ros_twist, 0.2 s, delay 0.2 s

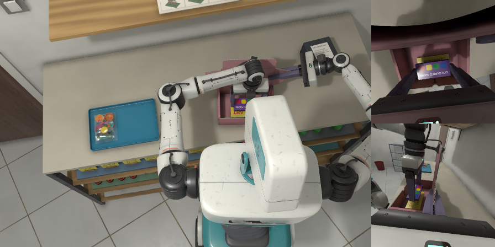R 526 -111 995, 0 94 -34, 100 1 1, 2. L 443 -17 918, -1 1 -100, 2 -100 -1, 108. Base. Camera -185 131 2240, 38 7 -92, 2 -100 -7

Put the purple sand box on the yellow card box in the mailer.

right_twist: {linear: {x: 0.000, y: 0.000, z: 0.000}, angular: {x: 0.00, y: 0.00, z: 0.00}}
right_gripper: {position: 0.000}
left_twist: {linear: {x: 0.001, y: 0.000, z: -0.071}, angular: {x: 0.01, y: -0.02, z: 0.00}}
left_gripper: {position: 0.106}
cmd_vel: {linear: {x: 0.000, y: 0.000}, angular: {z: 0.00}}
